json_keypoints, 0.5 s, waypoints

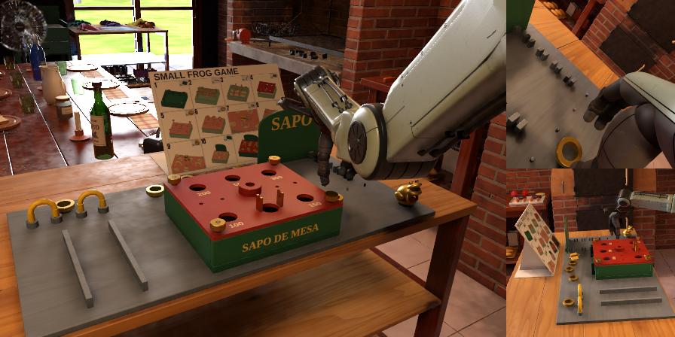R 771 -175 88, -1 0 -100, 40 -92 -1, 58, tips 19 18 149, 31 95 150, 8 95 150, -13 49 80. Base. Camera -122 308 522, 88 -27 -39, -28 -96 3
{"arm": {"points": [772.6, -175.2, 207.6, 755.7, -139.1, 87.9, 786.9, -210.5, 87.3], "thumb": [19.4, 17.9, 148.5], "index": [31.0, 94.9, 149.7], "middle": [7.8, 94.9, 149.7], "ring": [-13.4, 48.6, 80.0]}, "base": [0.0, 0.0, 0.000]}

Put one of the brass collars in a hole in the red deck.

{"arm": {"points": [772.2, -173.0, 176.2, 756.4, -137.8, 56.0, 787.7, -209.3, 56.3], "thumb": [19.4, 19.8, 148.5], "index": [30.9, 93.4, 149.7], "middle": [7.7, 93.4, 149.7], "ring": [-13.4, 48.6, 80.1]}, "base": [0.2, 0.0, 0.000]}
